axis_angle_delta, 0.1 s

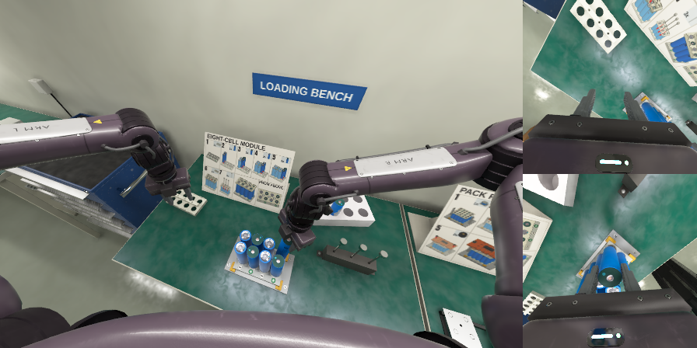R 346 -70 179, -5 9 -99, -88 -48 0, 40. L 448 297 236, 0 0 -100, 34 -94 0, 52. Base. Camera 135 6 738, 66 3 -75, 5 -100 0

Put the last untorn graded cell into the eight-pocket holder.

right position: -0.2 0.2 -1.1; rotation: 1.00 0.07 0.01 0.1; gripper: 0.0
left position: 0.0 0.0 0.0
base: 0.0 0.0 0.0
